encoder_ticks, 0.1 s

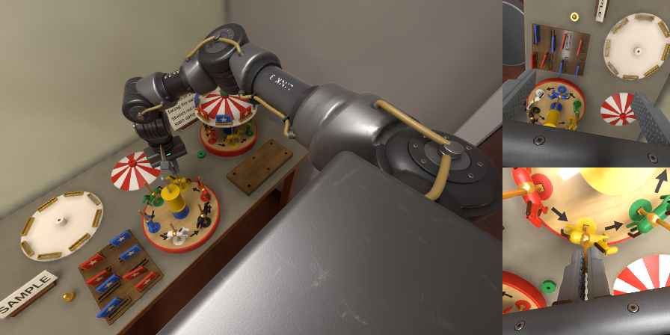R joints 88 15 -115 70 -65 5 160, 602 -188 155, 1 -1 -100, 22 97 -1, 5. L joints 122 15 -125 80 -70 35 -120, 600 200 423, 0 0 -100, 100 -3 0, 110. Torso joints 876. Base. Camera 102 -53 763, 43 -43 -80, -71 -71 0
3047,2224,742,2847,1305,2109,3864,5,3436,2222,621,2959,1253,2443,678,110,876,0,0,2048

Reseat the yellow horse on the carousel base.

3045,2227,743,2849,1311,2106,3863,32,3436,2221,620,2957,1253,2444,677,110,875,0,0,2048
